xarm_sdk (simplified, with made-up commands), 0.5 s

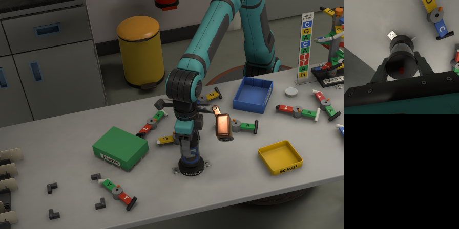R 810 -166 97, 0 0 -100, -100 4 0, 58. Camera 1972 111 1253, -73 -20 -65, -19 98 -9
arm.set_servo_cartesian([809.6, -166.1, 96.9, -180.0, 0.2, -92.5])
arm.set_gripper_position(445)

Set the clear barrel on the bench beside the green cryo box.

arm.set_servo_cartesian([809.5, -166.1, 157.1, -180.1, 0.1, -82.7])
arm.set_gripper_position(370)
